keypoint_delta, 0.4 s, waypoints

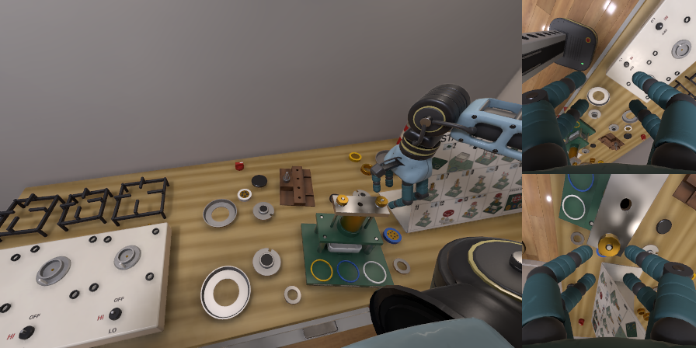R 306 417 343, 8 100 3, -37 0 93, 34, tips 19 -25 131, 19 25 131, -19 25 131, -19 -25 131. L -332 244 25, 0 100 0, -74 0 67, 49, tips 19 33 131, 19 -33 131, -19 -33 131, -19 33 131. Base. Head -29 46. Camera 668, 0 72 70, 100 0 0

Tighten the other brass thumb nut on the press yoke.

R500518501499500503503500495t500501500i500500500m500499500r500501500 L500500500497500503504500497t500500500i500500500m500500500r500500500 B500500500 E501500
